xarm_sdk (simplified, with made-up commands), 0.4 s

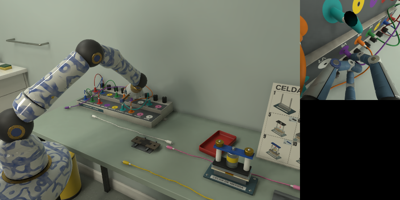R 716 40 87, 50 60 -62, 39 48 79, 11, tips 0 21 119, 7 6 142, -8 6 143. Base. Camera -262 -752 626, 75 52 -41, 55 -83 -5
arm.set_servo_cartesian([716.3, 39.7, 87.5, 128.2, 0.5, 140.5])
arm.set_gripper_position(66)
arm.move_thumb(0.0, 21.1, 118.6)
arm.move_index(6.8, 6.2, 142.0)
arm.move_middle(-8.4, 6.1, 143.1)
base.move(0.0, 0.0, 0.0)

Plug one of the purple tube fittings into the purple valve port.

arm.set_servo_cartesian([714.2, 38.3, 69.8, 128.9, 0.0, 140.5])
arm.set_gripper_position(0)
arm.move_thumb(0.0, 21.6, 116.9)
arm.move_index(-8.0, -4.0, 131.6)
arm.move_middle(7.0, -3.2, 133.2)
